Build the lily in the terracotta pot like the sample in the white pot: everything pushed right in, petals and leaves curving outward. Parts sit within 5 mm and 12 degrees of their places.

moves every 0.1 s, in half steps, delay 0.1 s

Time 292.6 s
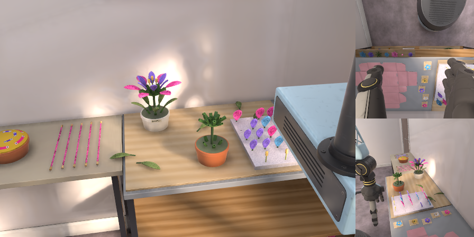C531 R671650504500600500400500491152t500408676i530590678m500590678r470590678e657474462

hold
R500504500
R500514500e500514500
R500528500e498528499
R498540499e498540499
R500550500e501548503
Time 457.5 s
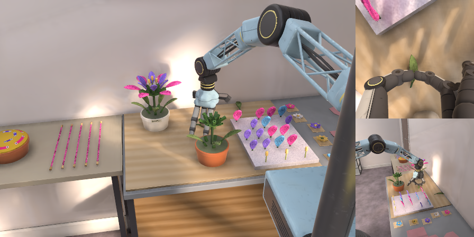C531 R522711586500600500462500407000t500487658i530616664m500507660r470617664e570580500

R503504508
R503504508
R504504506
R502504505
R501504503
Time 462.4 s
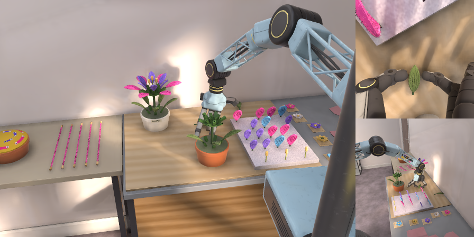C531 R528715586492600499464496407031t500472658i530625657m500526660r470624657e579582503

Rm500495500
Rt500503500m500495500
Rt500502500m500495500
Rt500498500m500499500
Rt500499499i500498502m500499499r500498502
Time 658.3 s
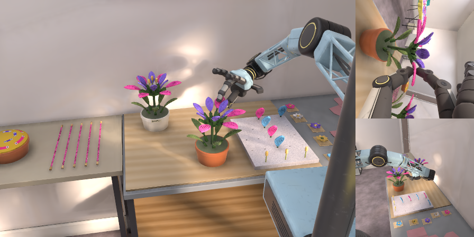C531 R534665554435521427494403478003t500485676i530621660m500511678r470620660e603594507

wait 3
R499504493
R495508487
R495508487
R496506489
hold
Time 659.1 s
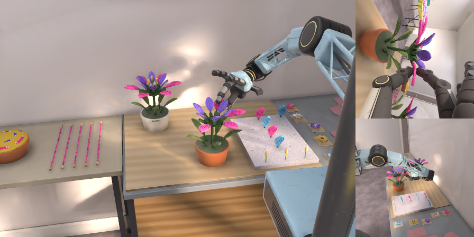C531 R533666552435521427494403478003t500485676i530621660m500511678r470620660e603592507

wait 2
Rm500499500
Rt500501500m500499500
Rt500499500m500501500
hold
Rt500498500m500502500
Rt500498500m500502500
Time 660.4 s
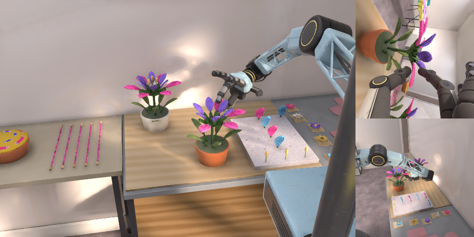C531 R533667551435521427494403478016t500479676i530622659m500518679r470623658e603592507

Ri500502499
R502500501
R504500506
R511498514
R519496522
R525496527
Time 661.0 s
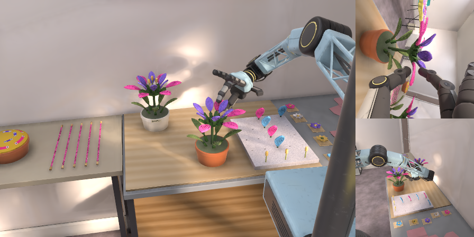C531 R534667552435521427494403478017t500479676i530625657m500519679r470624657e604593507

R525498527
R521498522
R513498515
R508500508
hold
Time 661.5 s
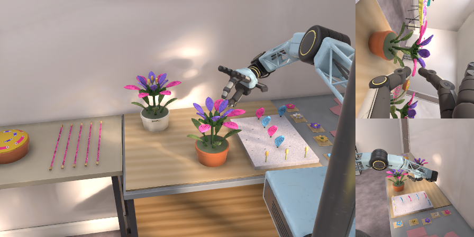C531 R539666558435521427494403478017t500479676i530625657m500519679r470624657e604600507

R500498500
hold
hold
R516498514503502493500t500497500m500503500
R534498528507504484500t500494500m500506500
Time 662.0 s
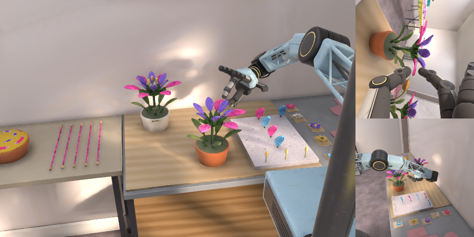C531 R539666559435521427494403478017t500479676i530625657m500519679r470624657e604601507

R552502536513510466500t500491500m500509500
R563510535518514449500t500489500m500511500
R575512529518516436500t500488500m500512500
R583520526514516430500
R584528522507516429500t500494500e464430486
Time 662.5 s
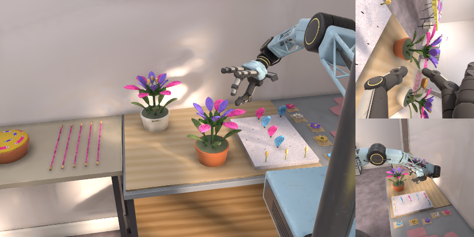C531 R553668567441550437459414470039t500468676i530625657m500531679r470624657e606587506

R581532519503516429500
R578536513495514428500
R573542508489512425500
R565552502482510427500
R554558491481510430500
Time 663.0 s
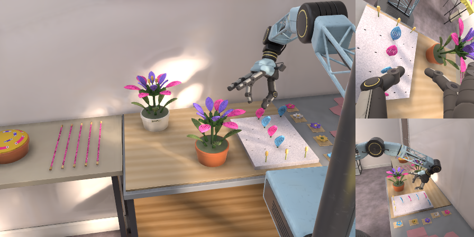C531 R575677571474577442413456480050t500462676i530625657m500536679r470624657e596580505

R542562479482506442500
R528556471484502458500
R515546472491500476500
R508534477
R502514486
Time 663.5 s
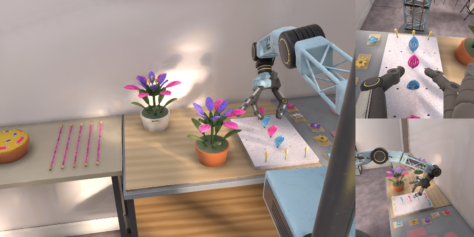C531 R586691567504574432401496489050t500462676i530625657m500536679r470624657e587598506

hold
R498500499
hold
hold
hold
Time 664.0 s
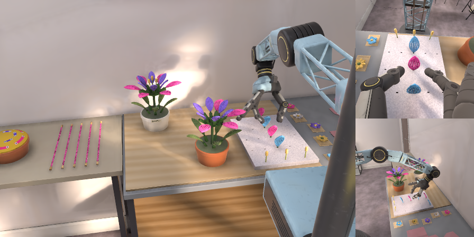C531 R586693565505574433401496488050t500462676i530625657m500536679r470624657e586596506

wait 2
R502506495
R503514488
R503518484
R503520479
R503522479
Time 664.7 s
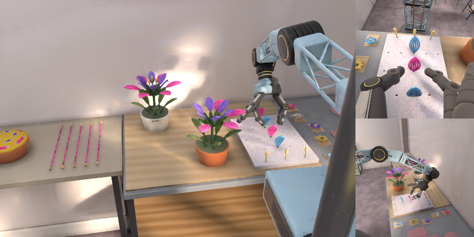C531 R587695563505573432401496488050t500462676i530625657m500536679r470624657e586594506

R503522479
R503516484
R502510490
R502504496
R501502498
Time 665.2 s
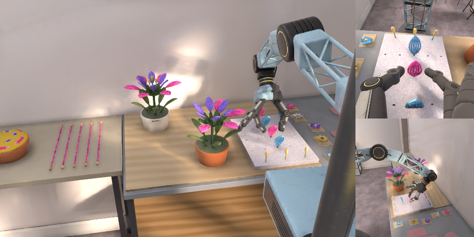C531 R587700559505574432401496488050t500462676i530625657m500536679r470624657e585592505

hold
hold
Rt500502500m500497500
Rt500505500m500494500
hold
Rt500506500m500494500
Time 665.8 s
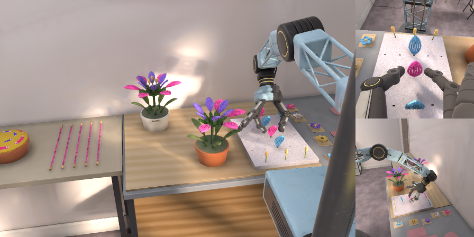C531 R587701558505574433401496488047t500463676i530625657m500534679r470624657e585591505

Rt500506500m500494500
Rt500505500m500494500
Rt500501500m500497499
Rt500501499i500498501m500497498r500497502
Ri500497502r500496504
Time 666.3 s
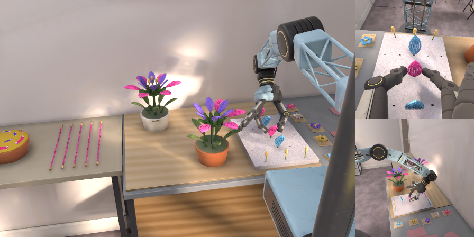C531 R587700558505574433401496488036t500469676i530625657m500528679r470624657e585591505

Ri500497502r500495504
Ri500496503m500498500
Rr500499501
hold
hold
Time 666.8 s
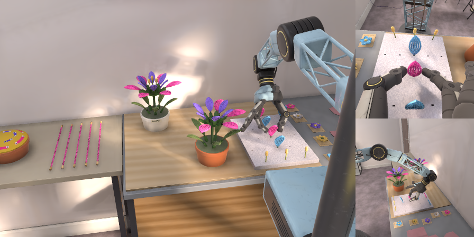C531 R587701558505574432401496488036t500468676i530620661m500528678r470616665e585591505

R500492500i500499501
R500480500
R500464500i500499501
R500450500e490464493
R500438500
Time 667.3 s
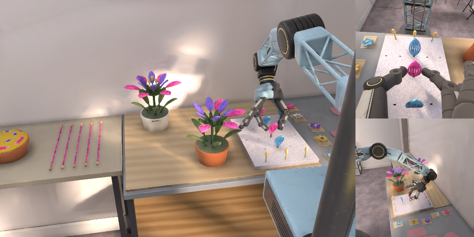C531 R587698558505574432401496488035t500469676i530618662m500527678r470621660e585588505

R500434500
R500444500
R500460500
R498482499
hold
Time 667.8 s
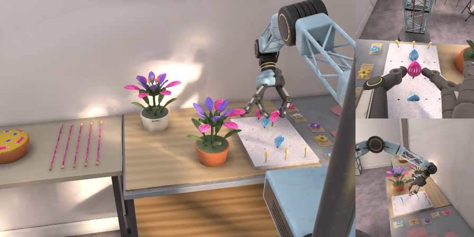C531 R587683558505574433401496488035t500469676i530618662m500527678r470621660e584578503

R500500500
hold
R499496502498502499500t500502500
R495484507501506494500
R490470513506512487500
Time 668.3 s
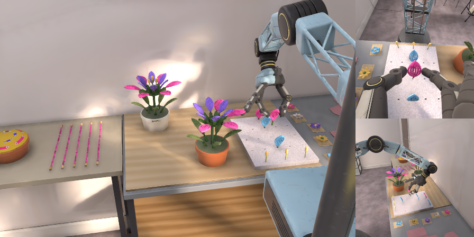C531 R587682558505574432401496488035t500469676i530618662m500527678r470621660e584578503

R473458525511526474500
R459456539515538465500m500497500
R444462547516546459500
R433464547519550458500m500497499
R423468545519552456500
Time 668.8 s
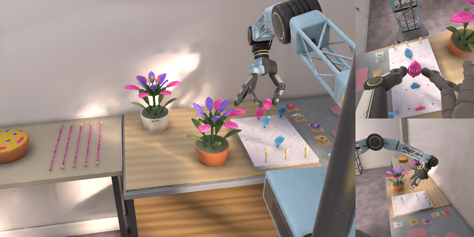C531 R579672566506578438403520516034t500469676i530618662m500527679r470621660e578576501

R419470540520552459500
R415476534521554461500
R413476529521554463500
R410476521522554466500
R409478517522556466500
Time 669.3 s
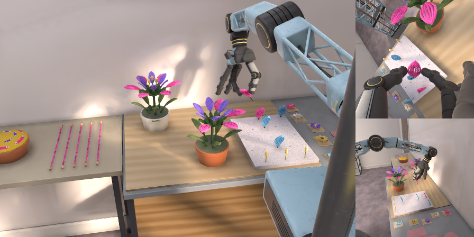C531 R560665576509585449431543558034t500469676i530618662m500526678r470621660e566581499

R408478510523558469500
R407482503522558470500
R408482496524558471500
R409482488524560471500e430474460
R411482478525560474500
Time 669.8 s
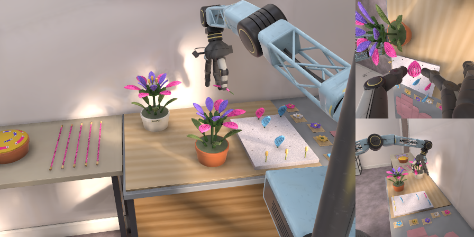C531 R533660579513592462489539591034t500469676i530618662m500526678r470621660e553580494

R414486471524560476500
R419490460525562478500
R425492452527564479500
R435494440527564479500
R447500433525560483500
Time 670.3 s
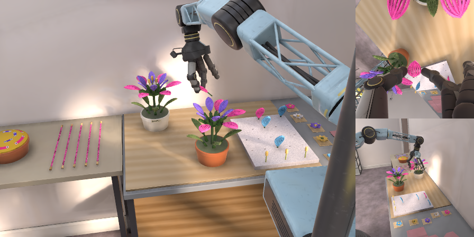C531 R512657570515596475548515586033t500469676i530618662m500526678r470621660e533568479

R469508432521548487500e430446410
R487514435515534491500e447456422
R500516450509518495500
R509514469
R510508487
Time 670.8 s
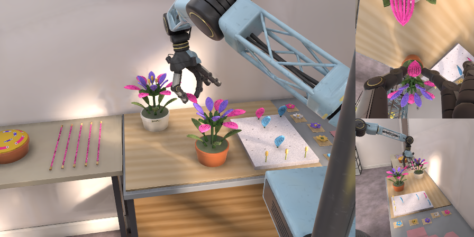C531 R504659555517597484577497563033t500469676i530618662m500526678r470621660e518555459

hold
hold
R500498500
hold
hold
